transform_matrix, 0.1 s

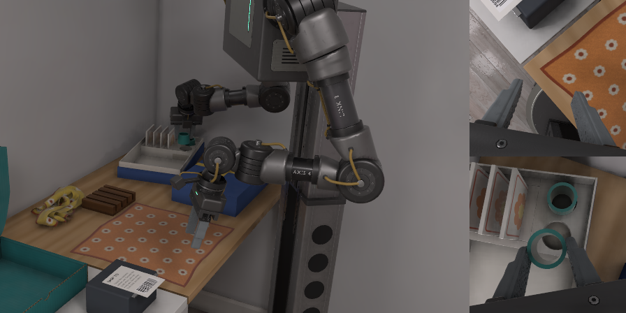R 163 -553 863, -2 -45 -89, -100 4 0, 43. L 273 235 893, 25 0 -97, 1 -100 0, 60. Base. Camera 516 1399 1560, -25 -90 -36, -97 24 7
right matrix: -0.039 -0.999 -0.023 0.163 -0.893 0.045 -0.448 -0.553 0.449 0.003 -0.894 0.863; gripper: 0.043
left matrix: 0.969 0.006 0.245 0.273 0.006 -1.000 0.002 0.235 0.245 0.000 -0.969 0.893; gripper: 0.060
base: 0.000 0.000 0.000

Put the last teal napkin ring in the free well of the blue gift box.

right matrix: -0.110 -0.993 -0.052 0.151 -0.878 0.122 -0.463 -0.568 0.466 -0.005 -0.885 0.855; gripper: 0.031
left matrix: 0.970 0.006 0.245 0.273 0.006 -1.000 0.002 0.235 0.245 0.000 -0.970 0.893
